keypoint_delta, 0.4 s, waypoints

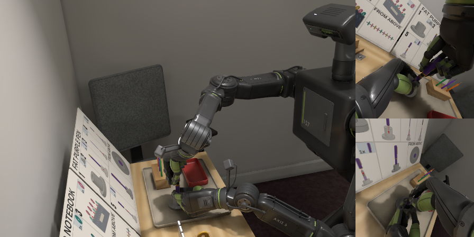R -55 627 939, -2 100 -1, -53 0 85, 0, tips 19 44 122, 25 55 127, 6 58 126, -10 43 56, -22 42 51. L -43 667 940, -53 27 80, 84 1 55, 0, tips 15 -39 123, 16 -60 125, 7 -45 63, -10 -43 56, -22 -42 51. Base. Camera 723, -3 41 91, 100 7 0

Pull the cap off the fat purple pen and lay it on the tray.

R501498498517500478488500523t495481502i499511499m500510499r500498507l501497506 L499499499503500503496500498t504463478i513550462r500500500l500500500 B500500500
